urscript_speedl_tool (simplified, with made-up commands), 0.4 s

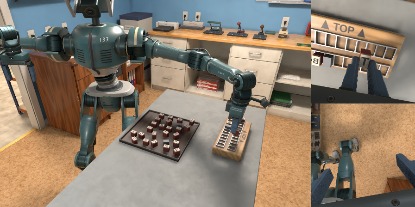R -635 412 966, 0 100 0, -100 0 9, 110. L 310 532 719, 0 100 2, -48 2 -87, 16. Base. Camera 1488, 0 50 87, 100 1 0

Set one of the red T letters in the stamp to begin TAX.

right: speedl(in_tool([0.000, 0.000, 0.000, 0.00, 0.00, 0.00]), a=5)
right: rq_move(0)
left: speedl(in_tool([0.000, 0.000, 0.000, 0.00, 0.00, 0.00]), a=5)
left: rq_move(234)
set_base([0.137, -0.055, 0.000])
